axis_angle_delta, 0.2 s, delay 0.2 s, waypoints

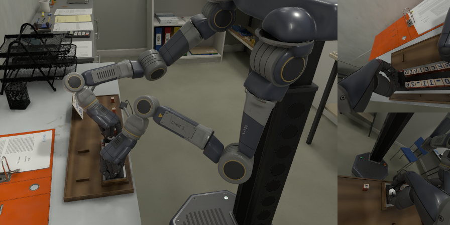R 492 -80 797, 0 0 -100, -88 47 0, 16, tips 14 31 124, 25 62 126, 6 62 125, -10 40 61, -21 39 55. L 486 99 798, -1 0 -100, -92 -40 1, 14, tips 17 -33 124, 24 -63 125, 3 -61 124, -10 -40 61, -21 -39 56. Base. Camera 481 807 1461, -19 -82 -54, -98 20 4

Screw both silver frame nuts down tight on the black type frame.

right position: -0.1 0.1 0.0; rotation: 0.00 0.00 -1.00 25.9; gripper: 0.1; thumb: 0.3 1.8 -0.6; index: -0.3 -1.0 -0.4; middle: 0.0 -0.8 -0.3; ring: 0.0 0.0 -0.2; little: 0.0 0.0 -0.1
left position: 0.0 0.0 0.0; rotation: -0.01 -0.02 -1.00 25.5; gripper: 0.1; thumb: 0.0 -2.6 -1.0; index: -0.3 1.5 -0.4; middle: 0.2 1.4 -0.5; ring: 0.0 0.0 -0.2; little: 0.0 0.0 -0.1
base: 0.0 0.0 0.0
